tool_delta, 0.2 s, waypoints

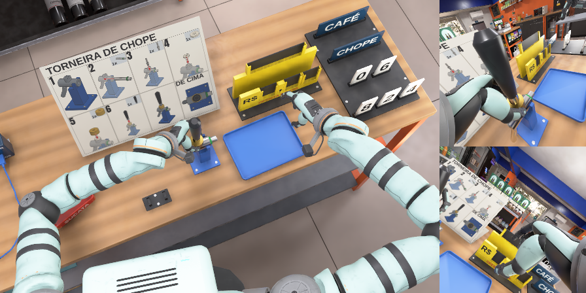R 175 1118 518, -34 91 24, -36 -36 86, 40, tips 12 3 104, 13 76 105, 5 36 62. L -58 1203 468, 46 89 -4, -7 -1 -100, 28, tips 15 -21 104, 18 -60 105, 4 -61 105. Base. Camera 2197, 0 94 35, 100 0 0

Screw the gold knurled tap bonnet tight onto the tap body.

R499500500t500500500i500500500m500500500 L498498499473501550485t496490498i499508498m500505499 B500500500
